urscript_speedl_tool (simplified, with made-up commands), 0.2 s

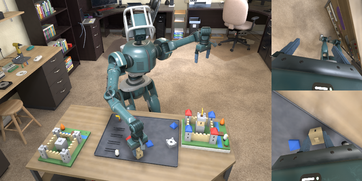R -37 969 764, 0 100 0, -83 0 -55, 40. L 460 691 1377, 1 100 0, -84 0 -55, 110. Base. Camera 1006, -3 57 82, 100 5 0

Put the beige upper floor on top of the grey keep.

right: speedl(in_tool([0.000, 0.000, 0.006, 0.00, 0.00, 0.00]), a=5)
right: rq_move(190)
left: speedl(in_tool([0.000, 0.000, 0.000, 0.00, 0.00, 0.00]), a=5)
left: rq_move(0)
set_base([0.000, 0.000, 0.00])
